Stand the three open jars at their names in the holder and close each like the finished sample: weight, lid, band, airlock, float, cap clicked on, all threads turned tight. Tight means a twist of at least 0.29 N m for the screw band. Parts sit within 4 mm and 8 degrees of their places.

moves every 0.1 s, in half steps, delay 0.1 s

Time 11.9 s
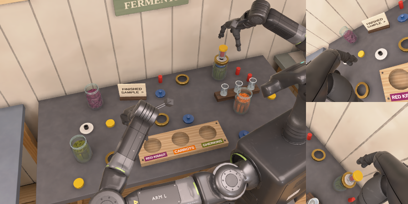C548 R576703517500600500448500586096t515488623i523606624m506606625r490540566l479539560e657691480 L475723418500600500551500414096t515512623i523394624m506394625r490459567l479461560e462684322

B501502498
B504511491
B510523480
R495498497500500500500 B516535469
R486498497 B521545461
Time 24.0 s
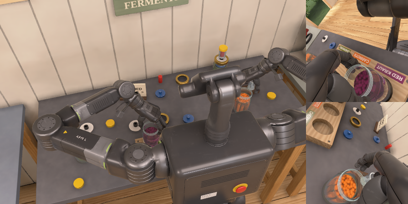C548 R595750485500600500400500503080t515499624i524594625m506594625r490541566l479539559e662701424 L486745431499600500404499528059t516491625i524417625m507417625r490457556l478458551e405693392

R499510498 L499506498
R499510498 L499506498
R500510498 L499508498
R500508498t500504500i500498500m500497500 L500508498
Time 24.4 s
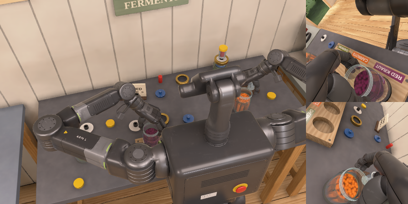C548 R595752485500600500400500503080t515499624i524594625m506594625r490541566l479539559e662702424 L486747431498600500404499528059t516491625i524417625m507417625r490457556l478458551e405694392

R499508498t500506500i500495500m500495500 L500506498
R498508500t500506500m500495500 L500506500
Rt500506500i500495500m500495500 L498506500
Rt500505500i500495500m500495500 L499508498
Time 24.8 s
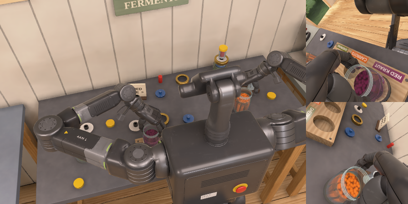C548 R595754485500600500400500503070t515505624i524589625m506590625r490541566l479539559e662702424 L486749431498600500404498528059t516491625i524417625m507417625r490457556l478458551e406695392

Rt500505500i500495500m500495500 L499506498
Rt500505500i499500500m500495500 L499506498
Rt500501500i499500500m500499500 L500506500e501498502
Rt500512500i499494500m500495499r500500499l500500499 L500506498e501498502
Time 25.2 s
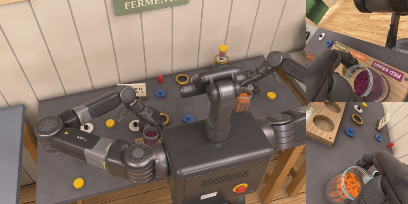C548 R595755485500600500400500503063t515509624i524587625m506585625r490541566l479539559e662702424 L486752431498600500404499528059t516491625i524417625m507417625r490457556l478458551e406696392

Rt501524497i500487499m500489498r500500497l501500497 Le501496502
Rt502533494i499483499m500484497
Rr500500497
Rt502533493i499482498m500483496r500500497l501500498
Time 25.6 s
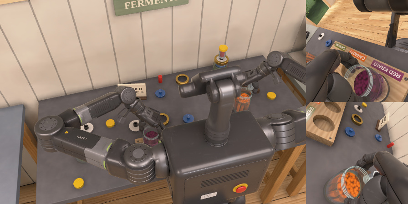C548 R595755485500600500400500503059t515511624i524585625m506585625r490541564l479539557e662702424 L486753431498600500404498528059t516491625i524417625m507417625r490457556l478458551e406696393

Rl501500498
Rm500483497r500500497l500500498
Rr500500497l500500498
hold
R497492497r500501497l500501498 L499498498t502478497i498511499m499511498
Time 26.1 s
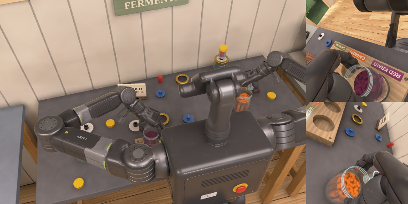C548 R595755485500600500400500503059t515511624i524585625m506584625r490540560l479539554e662702424 L486753431498600500404498528059t516491625i524417625m507417625r490457556l478458551e406696393

R493472494500498500500 Lt500495500i500503500m500503500
R480454487500496500500 Lt500501500i500499500m500499500
R455442473502492500500 Lt500501500i500498500m500498500
R430444458500488500500r500501499l500501499 Lt500501500i500498500m500498500
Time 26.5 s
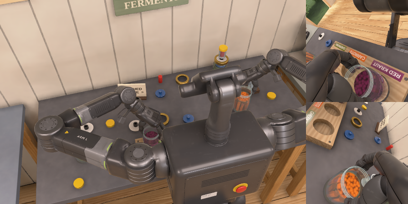C548 R593750484501600500400501501059t515511624i525585625m506584625r490541557l479540552e661702424 L486753431499600500404499528063t516494625i524416625m507416625r490457556l478458551e406696392

R408452445500484500500 Lt500501500i500497500m500497500
R399462441500482500500 Lt499505500i500494500m500494500r500501502l500501501
R396472438500480502500i498483498r499501499l500501500 Lt499506500i500493500m500493500r500504504l501503503
R394476437500478502500e460516554 L498492500r500501505l500502505
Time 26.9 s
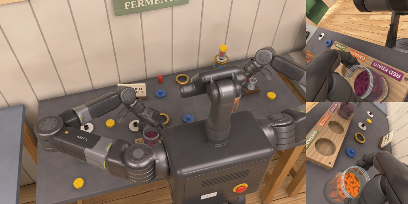C548 R576743474501600500400501491059t515511624i525585625m506584625r490542556l478541551e659703429 L486753431498600500404499528071t516497625i524411625m506411625r490457557l478459552e406696392

R394478435500478500500e453514561 L498474500t500502500r500501503l500501503
R394482435500478500500e443516565 L494454499i499499500r500499505l500500502
R396484436500478500500e435518567 L477438494500498500500t500499500l500499503
R396486436500478502500 L454434493500496500500t500501500i500498500m500498500
